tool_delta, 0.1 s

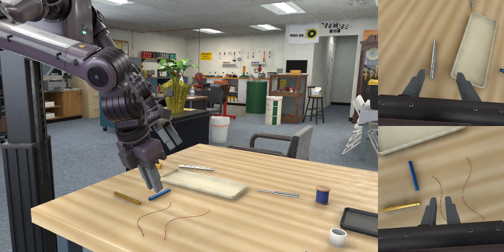R -78 264 672, 27 93 26, 69 0 -72, 16. L -45 243 994, 57 80 -17, -29 0 -96, 60. Camera 334, 0 18 98, 100 -1 0

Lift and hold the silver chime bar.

R500500500 L500500500
